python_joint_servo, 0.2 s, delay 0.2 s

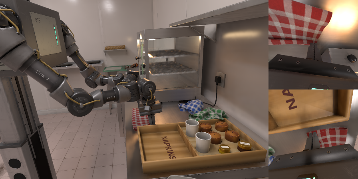R joints 30 -12 -24 64 11 -91 -77, 586 -41 23, 11 1 -99, -99 -5 -11, 2. L joints 20 16 -36 91 -6 -81 41, 575 209 23, 46 17 -87, -4 98 17, 1. Torso joints 945. Base. Camera 507 -785 456, 0 95 -30, 100 -2 -7
right.servo_j([0.529, -0.208, -0.427, 1.117, 0.191, -1.580, -1.343])
right.gripper.move(0.002)
left.servo_j([0.357, 0.286, -0.637, 1.586, -0.099, -1.413, 0.724])
left.gripper.move(0.001)
torso.move(0.945)
base.move(0.000, 0.000, 0.000)

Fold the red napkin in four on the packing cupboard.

right.servo_j([0.532, -0.207, -0.424, 1.102, 0.189, -1.565, -1.342])
right.gripper.move(0.000)
left.servo_j([0.363, 0.287, -0.643, 1.568, -0.096, -1.400, 0.725])
left.gripper.move(0.003)
